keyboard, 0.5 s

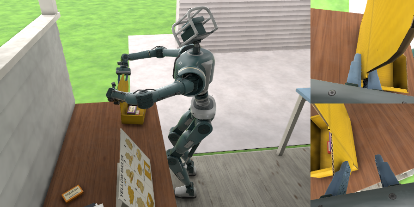R -261 878 1605, -7 70 -71, -100 -1 9, 46. L -244 887 1362, 11 71 70, 99 -4 -11, 6. Base. Camera 1839, 0 56 83, 100 0 0

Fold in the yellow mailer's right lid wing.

R> d22 f4 s54 z4 L> x6
